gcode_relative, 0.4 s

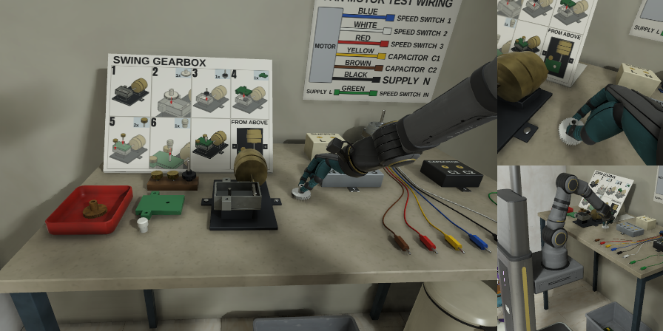R 508 149 877, 6 56 -83, 100 -5 4, 2, tips 13 28 104, 13 48 105, 6 36 60. Base. Camera -33 319 1179, 90 -8 -42, -7 -100 4

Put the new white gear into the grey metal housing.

G91 G1 X-7.8 Y16.1 Z52.0 A0.0 B0.0 C1.8 S0.0
M100 (thumb) 0.1 1.0 -1.3
M100 (index) 0.2 -1.2 -0.6
M100 (middle) 0.0 0.1 -1.5
